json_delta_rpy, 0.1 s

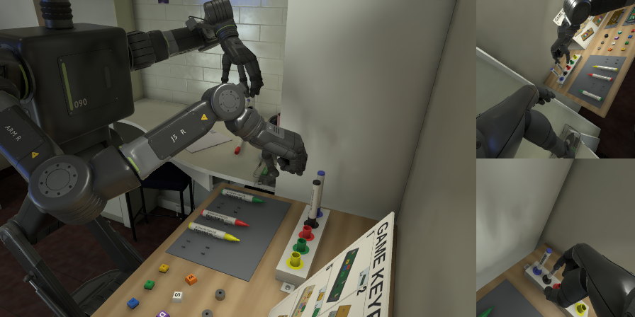R 573 77 156, 8 26 -96, 93 33 17, 22, tips 15 21 124, 15 73 125, 7 44 74, -10 40 66, -21 39 59. L 337 274 266, 0 -1 -100, -91 42 -1, 96, tips 15 12 123, 21 -106 124, 4 -106 125, -13 -107 122, -28 -104 102. Base. Camera 778 -550 513, -42 79 -45, 88 47 1

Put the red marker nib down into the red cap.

{"right": {"position": {"x": -16.3, "y": -5.2, "z": -10.4}, "rotation": {"roll": -3.4, "pitch": -2.9, "yaw": 5.9}}}
